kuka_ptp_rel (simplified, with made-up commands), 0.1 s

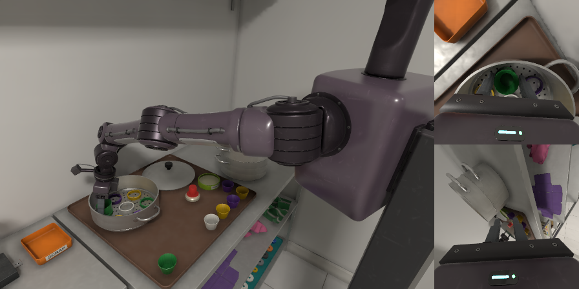R joints -48 33 35 125 -54 6 154, 357 -281 151, 62 58 -53, -71 12 -70, 28. L joints 78 33 -119 28 -59 15 -19, 604 491 48, 7 16 -98, 91 -41 0, 53. Torso joints 849. Base. Camera -195 572 676, 73 -51 -45, -55 -83 6

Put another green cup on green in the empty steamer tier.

R: PTP_REL {A1 -0.08, A2 -0.04, A3 0.09, A4 0.01, A5 -0.02, A6 0.08, A7 -0.04}
L: PTP_REL {A1 0.17, A2 0.35, A3 0.20, A4 0.66, A5 -0.03, A6 -0.40, A7 0.11}
L: GRIP(63.3)
